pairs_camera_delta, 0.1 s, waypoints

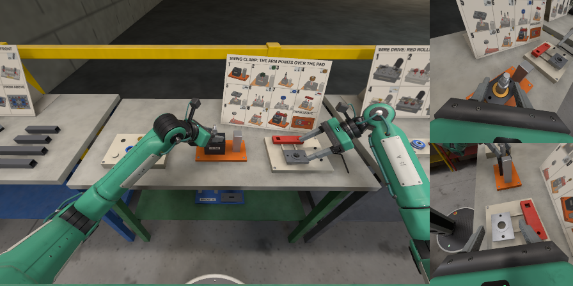R 325 16 636, -75 44 50, 3 -73 69, 78. L -1 -32 668, 60 3 80, 67 53 -52, 54. Base. Head 0 46. Camera 1374, 0 -69 -72

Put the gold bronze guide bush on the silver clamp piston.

R: position x=+0 y=+0 z=+0 rotation rx=+0.0 ry=+0.2 rz=+0.1 | L: position x=+1 y=+0 z=-1 rotation rx=+0.0 ry=+0.0 rz=+0.0 | base forward=+0 left=+0 turn_left=+0.0
